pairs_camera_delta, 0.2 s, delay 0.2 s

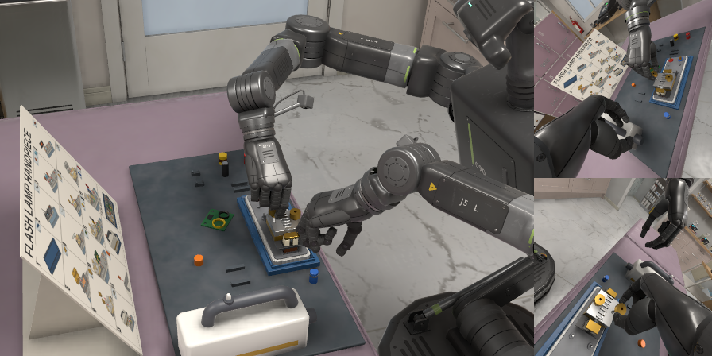R 15 57 1320, -2 80 60, 33 57 -75, 8, tips 16 30 124, 16 62 125, 7 45 63, -10 43 56, -22 42 51. L 101 110 1143, -4 80 60, 94 24 -26, 24, tips 15 -27 124, 24 -66 125, 7 -66 125, -10 -40 66, -22 -39 59. Camera 950, 3 -80 -60

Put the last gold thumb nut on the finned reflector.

R: position x=+1 y=+0 z=+4 rotation rx=+0.5 ry=+0.0 rz=+0.1 grip=-8 thumb thumb_x=+0 thumb_y=+7 thumb_z=-1 index index_x=+1 index_y=-6 index_z=-2 middle middle_x=+0 middle_y=+0 middle_z=+0 ring ring_x=+0 ring_y=+0 ring_z=-1 little little_x=+1 little_y=-1 little_z=+1 | L: position x=+0 y=+0 z=+0 grip=-1 thumb thumb_x=+0 thumb_y=+0 thumb_z=+0 index index_x=+0 index_y=+0 index_z=+0 ring ring_x=+0 ring_y=+0 ring_z=+0 little little_x=+0 little_y=+0 little_z=+0
